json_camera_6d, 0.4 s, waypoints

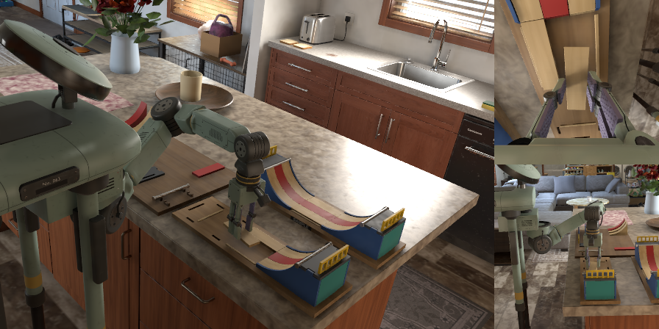R -14 171 1366, -11 88 46, -79 21 -58, 36. Base. Camera 837, 10 -88 -46
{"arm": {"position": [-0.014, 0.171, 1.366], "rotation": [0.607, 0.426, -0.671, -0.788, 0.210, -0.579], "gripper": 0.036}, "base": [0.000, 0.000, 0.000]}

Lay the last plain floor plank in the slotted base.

{"arm": {"position": [0.000, 0.199, 1.334], "rotation": [0.711, 0.388, -0.587, -0.696, 0.269, -0.666], "gripper": 0.000}, "base": [0.000, 0.000, 0.000]}
